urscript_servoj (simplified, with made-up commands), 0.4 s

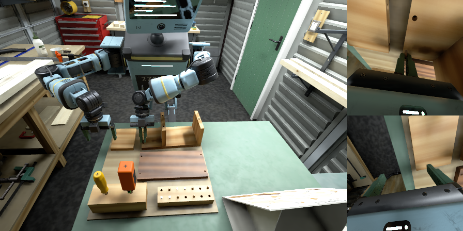R joints 111 53 -85 109 -94 90 -124, 485 -263 879, 0 1 -100, 0 100 1, 110. L joints 132 -4 -116 100 -110 69 -69, 481 -72 853, 47 0 -88, 0 100 0, 6. Torso joints 384. Base. Camera 1045 13 1461, -78 8 -63, 7 100 4
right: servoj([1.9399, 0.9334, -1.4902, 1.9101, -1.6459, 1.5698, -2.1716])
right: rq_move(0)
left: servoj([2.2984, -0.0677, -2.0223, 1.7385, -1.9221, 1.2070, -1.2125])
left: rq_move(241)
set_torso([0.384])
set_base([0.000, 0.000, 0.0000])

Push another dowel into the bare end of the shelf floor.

left: servoj([2.2918, -0.0704, -2.0289, 1.7399, -1.9314, 1.2043, -1.2040])
left: rq_move(210)
set_base([0.000, 0.000, -0.0001])
